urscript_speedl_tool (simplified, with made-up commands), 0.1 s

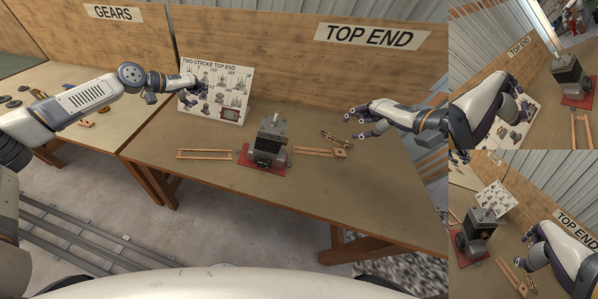R 385 332 364, -18 91 37, -31 -41 86, 25, tips 15 19 124, 15 74 125, 6 44 74, -10 40 66, -21 39 59. L -85 340 513, 45 87 22, -78 50 -39, 10, tips 18 -29 106, 18 -65 108, 6 -44 74, -10 -40 66, -21 -39 59. Base. Head 0 50. Camera 632, 0 77 64, 100 0 0

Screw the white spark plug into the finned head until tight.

right: speedl(in_tool([-0.087, -0.103, -0.028, -0.24, 0.02, -0.26]), a=5)
right: rq_move(189)
right: set_thumb([0.000, 0.000, 0.000])
right: set_index([0.000, 0.000, 0.000])
right: set_middle([0.000, 0.000, 0.000])
right: set_ring([0.000, 0.000, 0.000])
right: set_little([0.000, 0.000, 0.000])
left: speedl(in_tool([0.000, 0.000, 0.000, 0.00, 0.00, 0.00]), a=5)
left: rq_move(227)
left: set_thumb([0.000, 0.000, 0.000])
left: set_index([0.000, 0.000, 0.000])
left: set_middle([0.000, 0.000, 0.000])
left: set_ring([0.000, 0.000, 0.000])
left: set_little([0.000, 0.000, 0.000])
set_base([0.000, 0.000, 0.00])
set_head([0.00, 0.00])
